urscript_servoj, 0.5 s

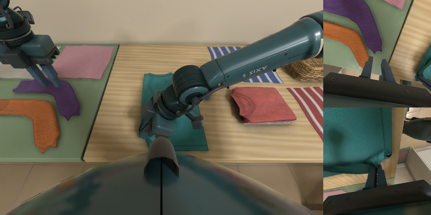R joints 104 22 -116 122 -96 36 11, 322 49 39, 0 50 -87, -100 0 0, 4. L joints 123 63 -117 110 -76 88 -136, 418 306 142, -1 1 -100, 1 -100 -1, 23. Torso joints 306. Base. Head 0 52. Camera 104 0 427, 62 0 -79, 0 -100 0
servoj([1.8075, 0.3883, -2.0232, 2.1373, -1.6771, 0.6325, 0.1917]) # right
rq_move(246) # right
servoj([2.1429, 1.0924, -2.0488, 1.9171, -1.3205, 1.5338, -2.3710]) # left
rq_move(201) # left
set_torso([0.306])
set_base([0.000, 0.000, 0.0000])
set_head([-0.0010, 0.9061])

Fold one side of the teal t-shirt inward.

servoj([1.8481, 0.1368, -1.9662, 1.9619, -1.4996, 0.8340, 0.2012]) # right
rq_move(241) # right
servoj([2.1448, 1.1014, -2.0489, 1.9189, -1.3225, 1.5387, -2.3725]) # left
set_base([0.000, 0.000, -0.0001])
set_head([0.0009, 0.9055])
